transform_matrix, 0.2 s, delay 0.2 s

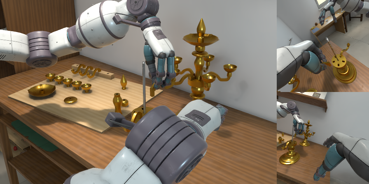R 603 -498 277, 29 43 -86, 88 23 41, 119, tips 21 -14 152, 30 130 154, 6 130 155. L 757 -142 254, -6 -5 -100, -8 100 -4, 3, tips 22 -46 153, 34 -70 155, 8 -70 154. Base. Camera 236 -939 664, 44 79 -42, 87 -50 -3
right matrix: -0.375 0.882 0.286 0.603 0.873 0.232 0.428 -0.498 0.311 0.410 -0.857 0.277; gripper: 0.119; thumb: 0.021 -0.014 0.152; index: 0.030 0.130 0.154; middle: 0.006 0.130 0.155
left matrix: -0.995 -0.077 -0.065 0.757 -0.074 0.996 -0.050 -0.142 0.068 -0.045 -0.997 0.254; gripper: 0.003; thumb: 0.022 -0.046 0.153; index: 0.034 -0.070 0.155; middle: 0.008 -0.070 0.154
base: 0.000 0.000 0.000

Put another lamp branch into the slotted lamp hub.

right matrix: -0.375 0.881 0.287 0.603 0.873 0.232 0.429 -0.498 0.312 0.412 -0.856 0.277
left matrix: -0.996 0.055 -0.065 0.745 0.058 0.998 -0.039 -0.174 0.062 -0.042 -0.997 0.232; gripper: 0.000; thumb: 0.024 -0.061 0.148; index: 0.032 -0.062 0.152; middle: 0.008 -0.063 0.151
